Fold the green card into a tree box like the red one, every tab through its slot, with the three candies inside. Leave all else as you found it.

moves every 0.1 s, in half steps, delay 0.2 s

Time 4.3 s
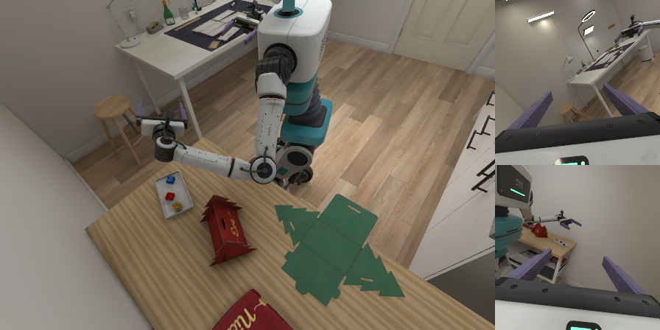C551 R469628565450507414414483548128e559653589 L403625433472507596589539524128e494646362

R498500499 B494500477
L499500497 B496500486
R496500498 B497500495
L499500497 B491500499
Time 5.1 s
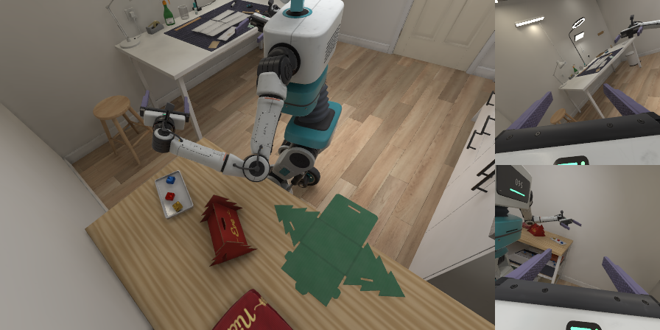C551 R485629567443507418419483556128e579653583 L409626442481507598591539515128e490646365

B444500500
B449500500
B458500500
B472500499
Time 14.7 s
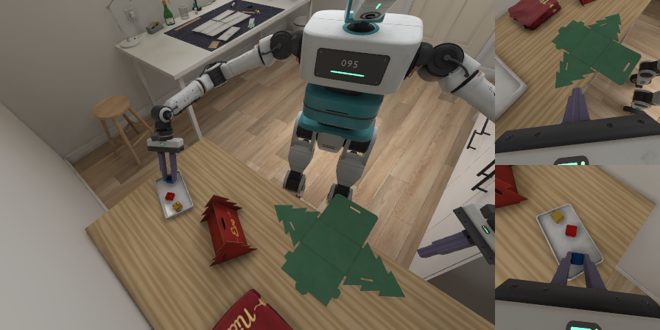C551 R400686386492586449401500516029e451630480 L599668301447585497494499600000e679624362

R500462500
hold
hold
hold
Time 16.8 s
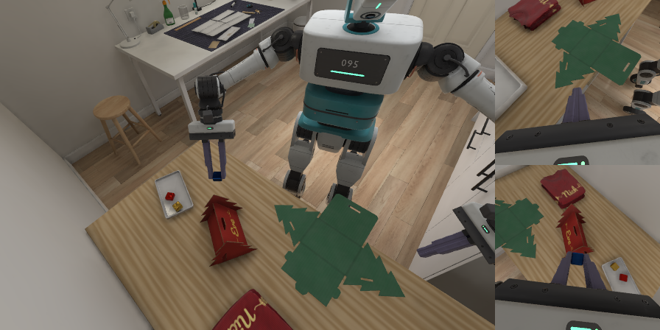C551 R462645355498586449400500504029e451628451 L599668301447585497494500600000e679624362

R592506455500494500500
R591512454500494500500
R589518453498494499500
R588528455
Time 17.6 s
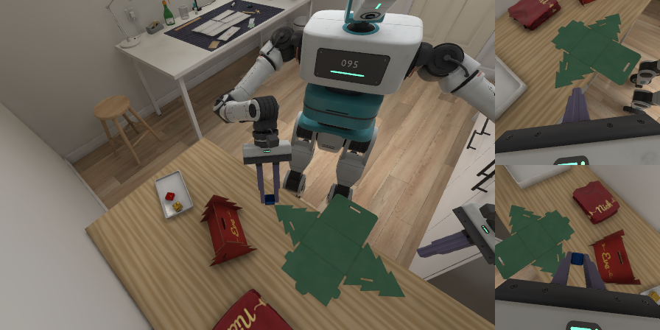C551 R502652335502586449400500496029e467633424 L599668301447585497494500600000e679624362

R587536457498494499500e559516458
R587534457
R587536457500496500500
R585534456498494499500
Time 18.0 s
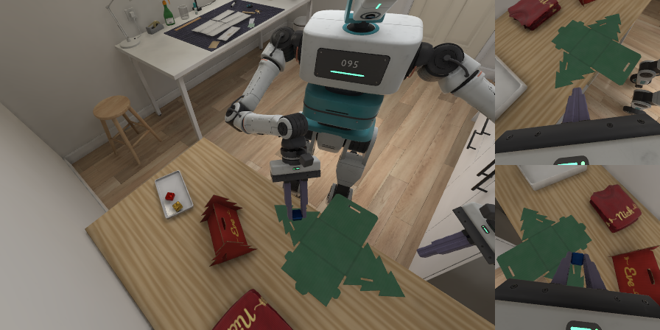C551 R521659326504586449400500491029e478636414 L599668301447585497494500600000e679624362

R584536458498494499500
R584540460498494499500
R579546460498494499500
R569562466
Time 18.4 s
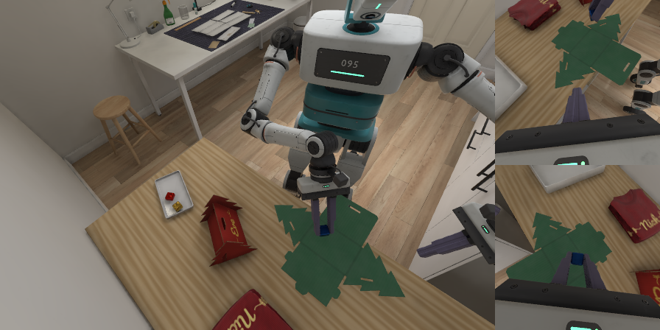C551 R540668316506586449401500488029e492636406 L599668301447585497494500600000e679624362

R555574472e543498486
R534568481e521494490
R514550489500500500500e507492495
R504532497e501498498 L500500500
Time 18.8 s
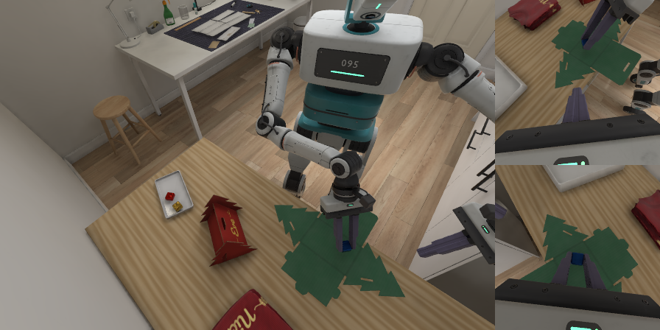C551 R555681309507586449401500485029e505636401 L599668301447585497494500600000e679624362

R500516500501500498510
hold
R500502500500500500500
hold
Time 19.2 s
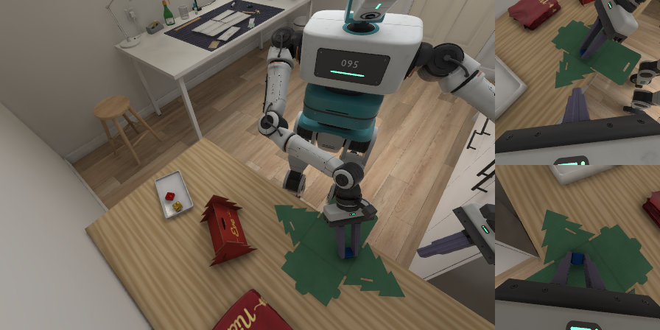C551 R557688307507586449401500485029e506635401 L599668301447585497494499600000e679624362

hold
hold
R499476502
R496448503
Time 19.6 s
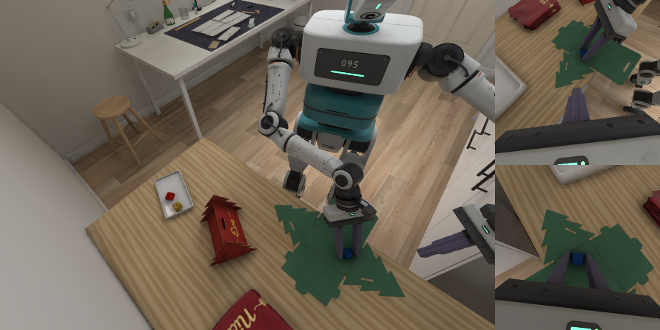C551 R557689307507586449401500485039e506635401 L599668301447585497494499600000e679624362

R482424504
R463418510
R438430520500508500500
R418446528500516500500
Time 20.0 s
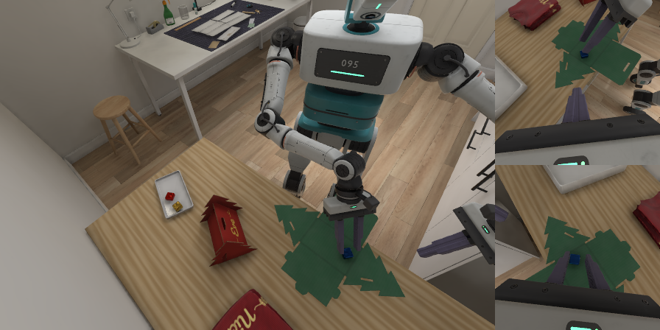C551 R555676308507586449401500485039e503632400 L599668301447585497494499600000e679624362

R407456529500520500500
R404462530500520500500
R403464531502520501500
R405462532502520501505
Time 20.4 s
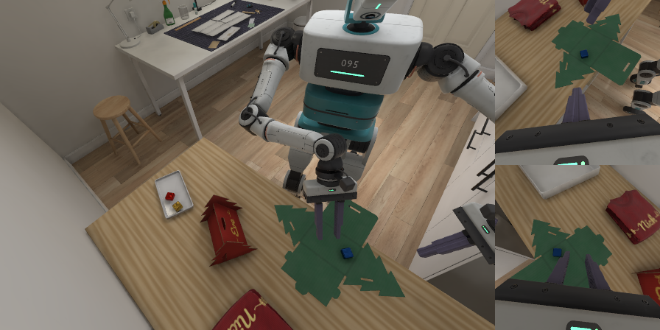C551 R537665314502585448400500497039e490629403 L599668301447585497494499600000e679624362

R406462531500520500500e453496530
R406462531500520500500
R405464532502520501500
R403464531499520502500
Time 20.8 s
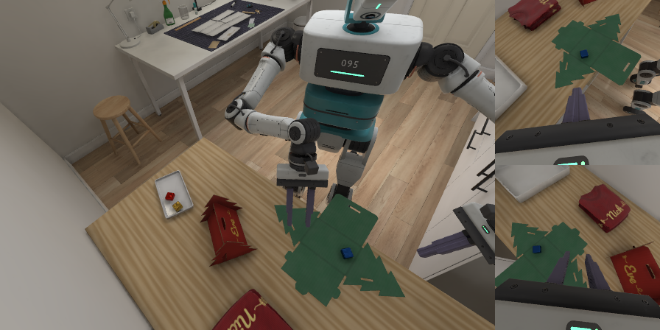C551 R516656321494585448401500512039e478627409 L599668301447585497494499600000e679624362

R404464530499520502500
R403466531502520501500
R402474533500522500500
R401486535500522500500
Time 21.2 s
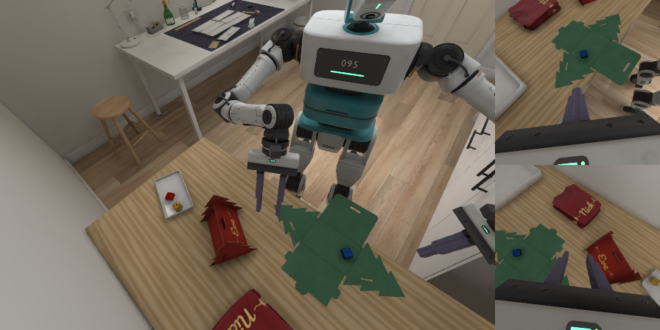C551 R495648328486585449404500527044e468624417 L599668301447585497494499600000e679624362

R400494534500520500500
R397498535500520500500
R399500536499520502500
R400500534501520503500
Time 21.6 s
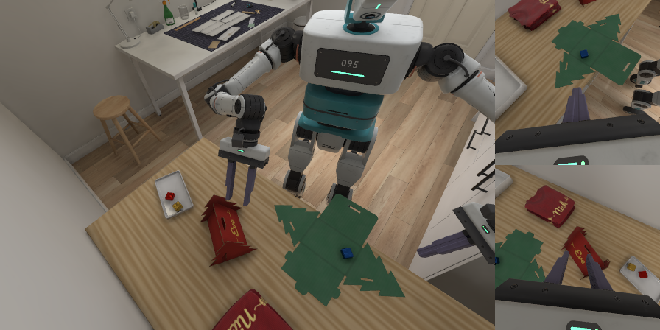C551 R473645335478585452409500541044e459622426 L599668301447585497494499600000e679624362

R398500533502520501500
R399500536500520500500
R399502536499520502500
R401506535499520502500
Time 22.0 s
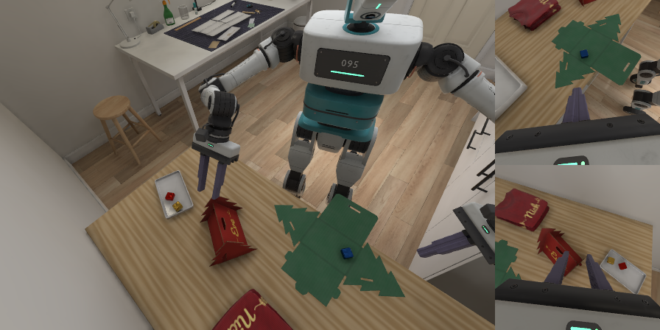C551 R450645343471585456416500555044e453621436 L599668301447585497494499600000e679624362

R407526533500520500500
R415548531500520500500
R431570525499520502500
R445586519499520502500
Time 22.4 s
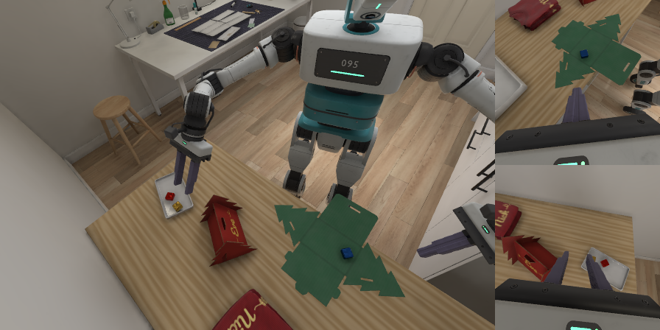C551 R429649350465585461425500567044e450620445 L599668301447585497494499600000e679624362

R453594517499522502500
R458590517500520500500
R467572512500512500500
R478548509499506502500
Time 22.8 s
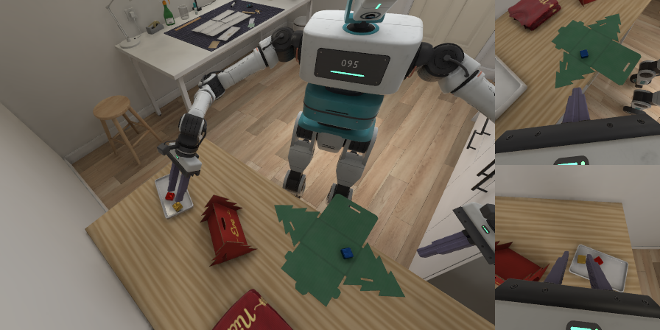C551 R417668355459585466437500578044e450625450 L599668301447585497494499600000e679624362

R489524503
hold
hold
hold
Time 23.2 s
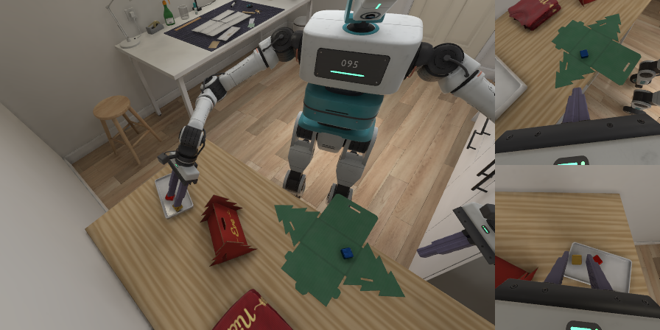C551 R413677356457584468440500580044e451628452 L599668301447585497494499600000e679624362

R498512499500490500500
R496524495500480500500
R494530495500476500500
R496530495500478500500
R496528498498486499500
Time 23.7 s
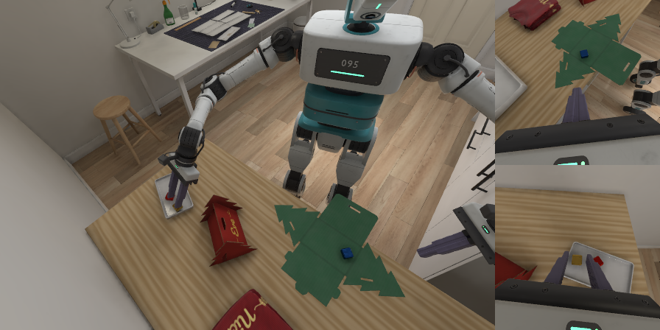C551 R412679356459584465434500576044e451629453 L599668301447585497494499600000e679624362

R496526498
R497514496500500500500
hold
R500500500
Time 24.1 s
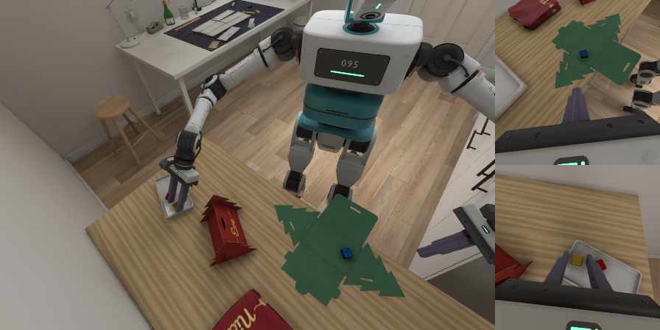C551 R411686355464584460427500568044e451630455 L599668301447585497494499600000e679624362

R500500500500500500482
R500500500
hold
hold
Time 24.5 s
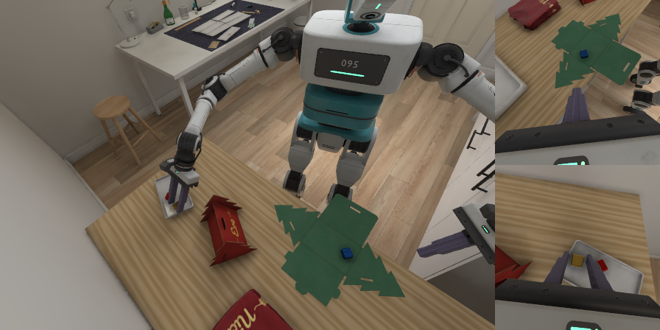C551 R411686355463584461427500568044e451630455 L599668301447585497494499600000e679624362

hold
hold
R500498500
R500486500500500500496
R500470500
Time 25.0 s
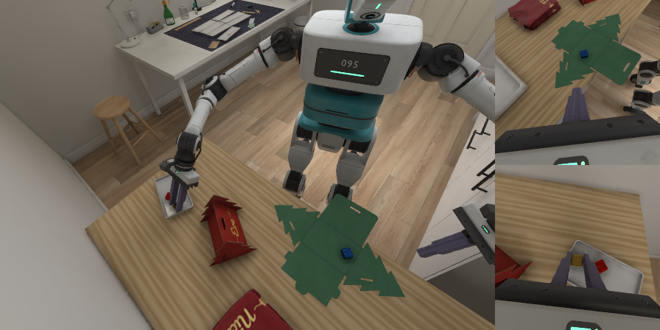C551 R412686355463584461427500568029e451630455 L599668301447585497494499600000e679624362

R500454500
R500448500
R500464500
hold
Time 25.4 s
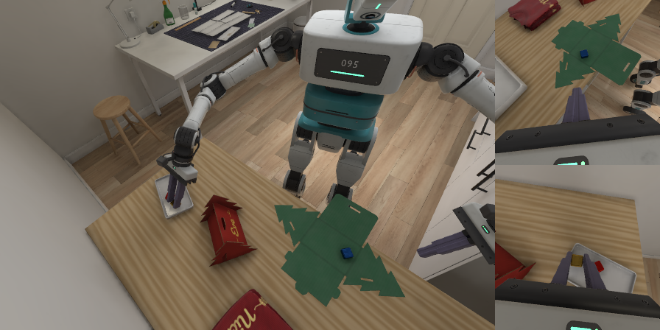C551 R412679355463584461427500568029e450628455 L599668301447585497494499600000e679624362

R500500500
hold
R505494498500500500505
R532470490500492500500
R561440482500486500500
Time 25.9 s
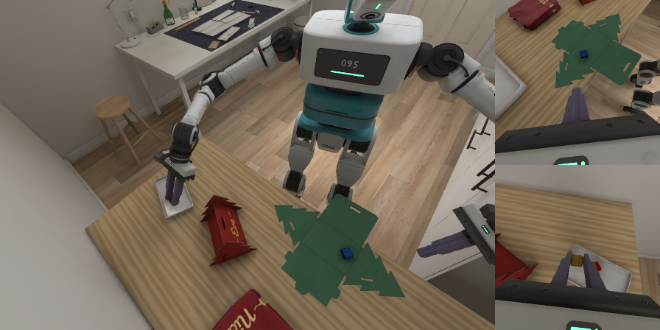C551 R411676355463584461427500568029e450627455 L599668301447585497494499600000e679624362

R561418482500484500500
R551408483501482498500
R546408485501482498500
R554414483500482500500
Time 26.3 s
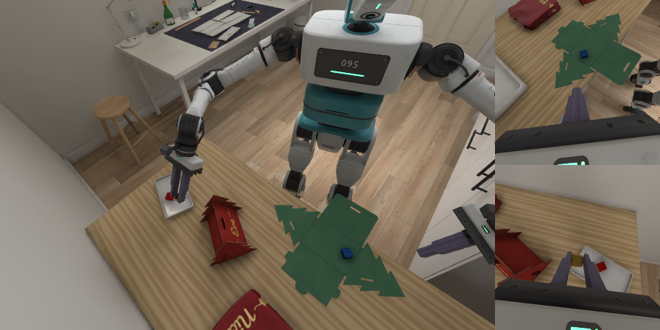C551 R422664352466584458421500562029e449624453 L599668301447585497494499600000e679624362

R574440477500482500500
R592468473500482500500
R601488469500482500500
R604496468500482500500
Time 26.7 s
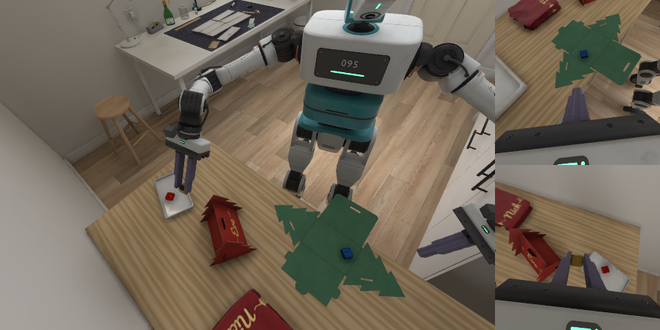C551 R434647348473584454414500550029e448619448 L599668301447585497494499600000e679624362

R604502468501484498500
R604502468501484498500
R605500470500482500500
R605500470500482500500e530514450
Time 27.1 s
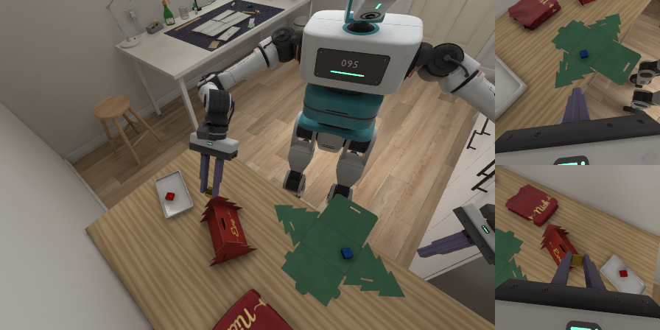C551 R457645341479584451408500539029e452620440 L599668301447585497494499600000e679624362

R605506470498482499500
R603512470499482497500
R603522470501482498500
R600530470500482500500
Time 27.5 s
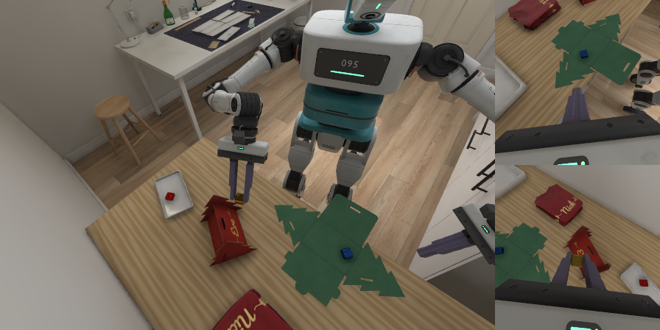C551 R480646335486584448403500526029e458623429 L599668301447585497494499600000e679624362

R598538471498482499500
R595542472498482499500
R595544472500482500500
R597544473500482500500
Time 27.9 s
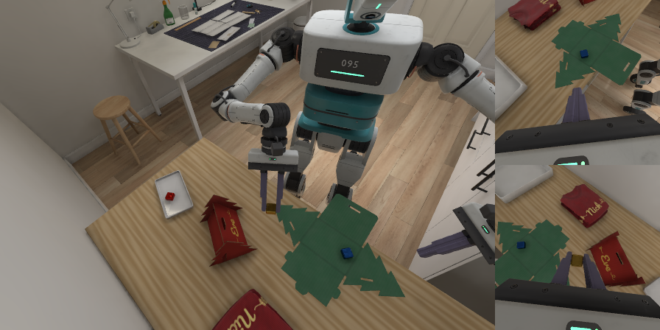C551 R502652328493584447401500513029e466626419 L599668301447585497494499600000e679624362

R597542473500482500500
R594544474498482499500
R591548475498482499500
R587554475500484500500
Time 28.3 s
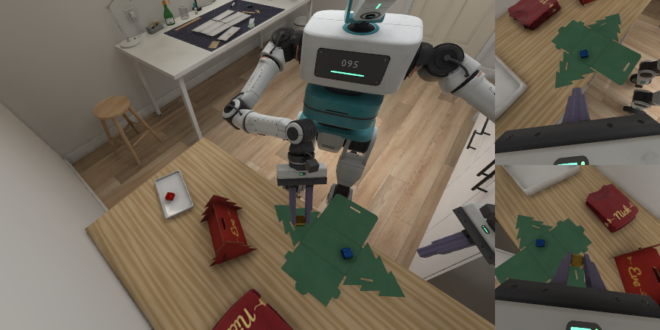C551 R521660323499585447400500501029e477630412 L599668301447585497494499600000e679624362

R576566478500486500500
R560578483498490499500
R539570490
R521552495
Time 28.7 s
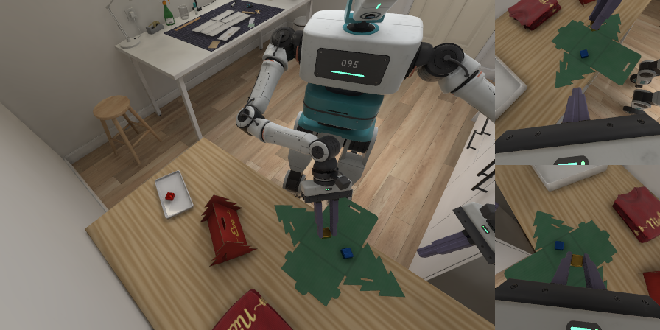C551 R542674317506585447401499487029e488634406 L599668301447585497494499600000e679624362

R505532498
R502516501500500500510
R498506499
hold
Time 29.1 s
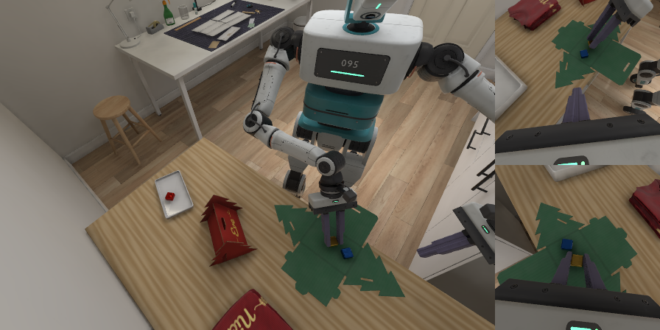C551 R548686316508584447401500485029e493638407 L599668301447585497494499600000e679624362

R500500500
hold
hold
hold
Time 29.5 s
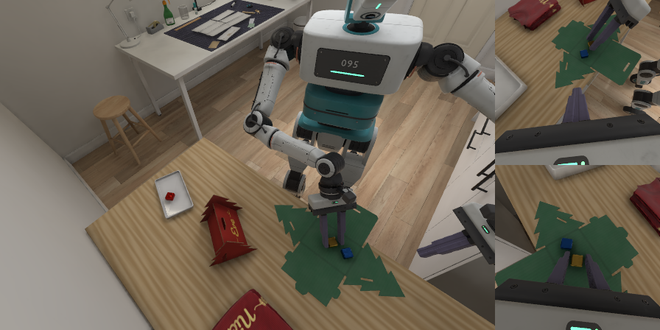C551 R548687316508584447401500485039e493639407 L599668301447585497494499600000e679624362

R500476500
R497448501
R483426507
R464418513
R440428521502502501500
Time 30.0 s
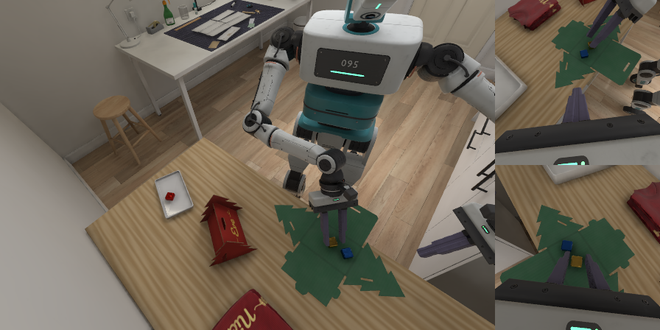C551 R548681316508584447401500485039e492637406 L599668301447585497494499600000e679624362

R422446530502504501500
R411456533500506500500e441494537
R409460532501506498500
R409464532503506499500
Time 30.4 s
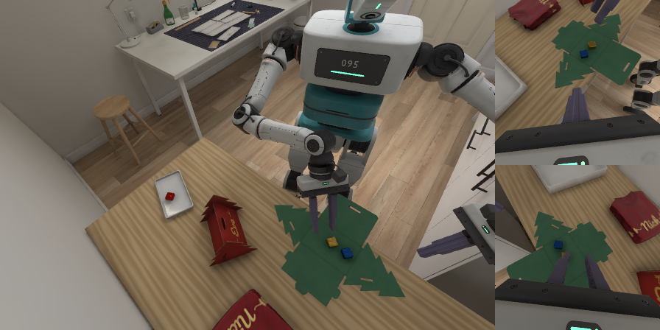C551 R536666320507584447401499487039e482631409 L599668301447585497494499600000e679624362

R409462532502506501505
R408462534500506500500
R408460534500506500500
R408462534502506501500
